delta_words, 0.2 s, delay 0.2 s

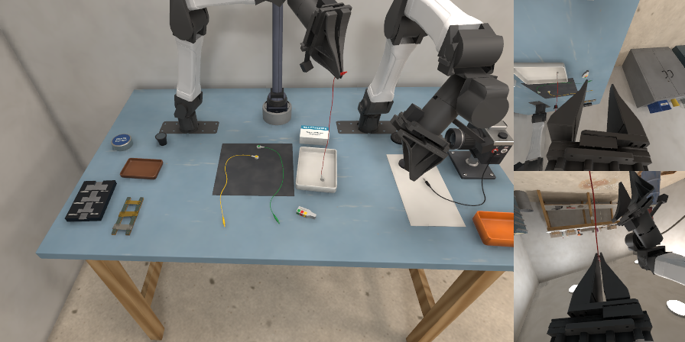R 151 326 599, 40 30 -87, 90 6 44, 4. L 310 494 479, -50 85 -18, -14 -28 -95, 39. Camera 1487, -3 71 71, 100 4 0

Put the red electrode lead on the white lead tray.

R right 5 down 29 away 50 tipaway 4 cw 1 tipleft 2 close 4 L tipaway 0
